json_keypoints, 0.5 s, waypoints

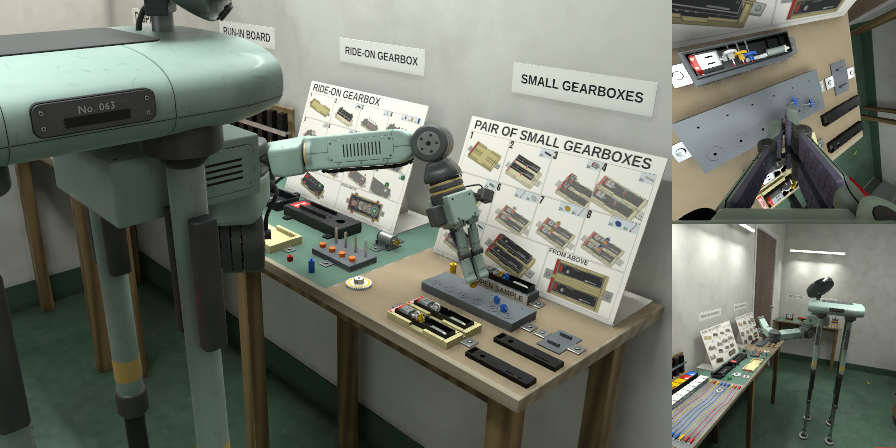R 668 -110 69, 0 -46 -89, -32 -84 44, 1. Base. Camera -261 -836 628, 59 71 -37, 77 -64 -1
{"arm": {"points": [668.1, -54.9, 175.4, 671.7, -101.1, 64.2, 664.9, -118.9, 73.5]}, "base": [0.0, 0.0, 0.000]}

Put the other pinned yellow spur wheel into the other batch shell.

{"arm": {"points": [629.3, -82.4, 191.6, 632.5, -105.8, 73.5, 616.5, -117.8, 77.2]}, "base": [0.0, -0.2, 0.000]}
